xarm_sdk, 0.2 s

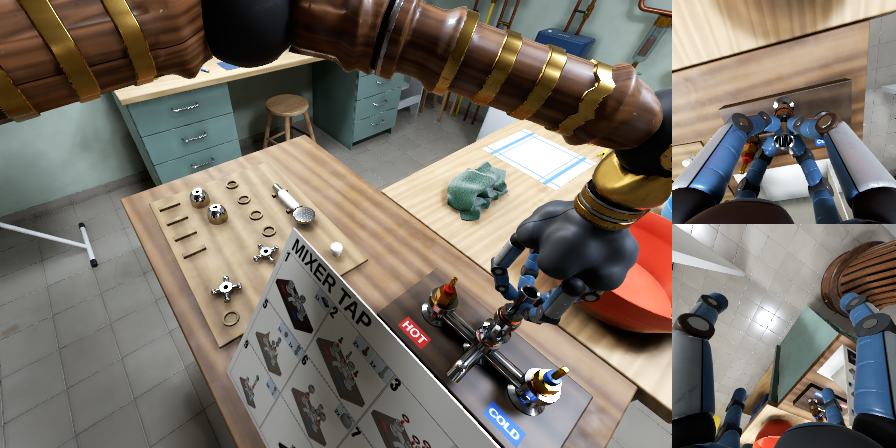R 558 -416 323, 0 0 -100, 0 100 0, 195, tips 0 -110 179, 109 0 179, 0 109 179, -109 0 179. L 838 152 149, 1 0 -100, 72 -70 1, 22, tips 0 20 179, 21 0 179, 0 -22 178, -22 1 178. Base. Camera 439 43 569, 32 62 -71, 91 -41 4
right.set_servo_cartesian([557.7, -415.7, 322.7, -179.9, -0.1, -180.0])
right.set_gripper_position(850)
right.move_thumb(0.0, -109.6, 178.9)
right.move_index(109.4, 0.0, 179.0)
right.move_middle(0.0, 109.4, 179.0)
right.move_ring(-109.4, 0.0, 179.0)
left.set_servo_cartesian([837.8, 152.4, 149.4, 179.5, -0.3, 45.7])
left.set_gripper_position(97)
left.move_thumb(0.0, 19.9, 179.3)
left.move_index(20.5, 0.2, 178.9)
left.move_middle(0.0, -22.0, 178.2)
left.move_ring(-21.6, 0.8, 178.1)
base.move(0.0, 0.0, 0.0)

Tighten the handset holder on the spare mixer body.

right.set_servo_cartesian([557.5, -415.9, 322.7, -179.9, -0.1, -180.0])
left.set_servo_cartesian([836.1, 152.3, 149.3, 179.8, -0.3, 22.2])
left.set_gripper_position(34)
left.move_thumb(0.0, 10.4, 174.2)
left.move_index(7.4, 0.4, 172.3)
left.move_middle(-0.2, -9.3, 171.8)
left.move_ring(-9.4, -0.2, 171.8)
base.move(-0.1, 0.1, 0.0)
